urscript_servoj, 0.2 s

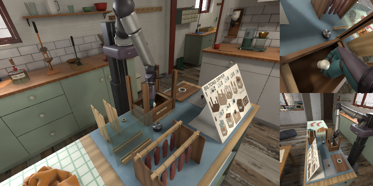R joints 31 69 24 114 57 -41 -25, 431 -86 73, -12 20 -97, 53 -82 -23, 19, tips 15 22 125, 15 68 125, 6 44 63, -10 41 57, -22 41 51. Torso joints 946. Base. Camera 956 -596 597, -68 53 -51, 65 76 -8
servoj([0.5402, 1.2095, 0.4102, 1.9919, 0.9919, -0.7102, -0.4342])
rq_move(204)
set_thumb([0.015, 0.022, 0.125])
set_index([0.015, 0.068, 0.125])
set_middle([0.006, 0.044, 0.063])
set_ring([-0.010, 0.041, 0.057])
set_little([-0.022, 0.041, 0.051])
set_torso([0.946])
set_base([0.000, 0.000, 0.0000])

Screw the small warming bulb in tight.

servoj([0.5255, 1.2487, 0.5026, 1.8884, 1.4874, -0.8734, -0.1668])
rq_move(243)
set_thumb([0.017, 0.045, 0.119])
set_index([0.018, 0.049, 0.119])
set_middle([0.006, 0.045, 0.063])
set_little([-0.021, 0.041, 0.051])
set_base([0.000, 0.000, -0.0002])
